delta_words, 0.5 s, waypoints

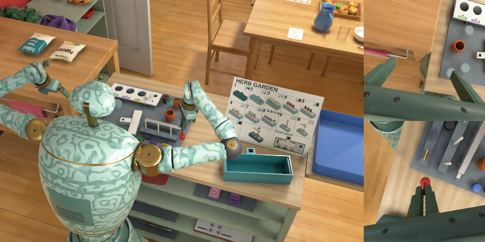R 27 1222 1161, -18 98 -5, -28 0 96, 6. L -567 1165 1314, 14 90 42, 95 0 -31, 110. Base. Camera 1391, 1 72 70, 100 -2 0

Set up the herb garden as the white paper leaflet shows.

R right 102 up 9 near 36 cw 32 close 6 L right 0 B500500500
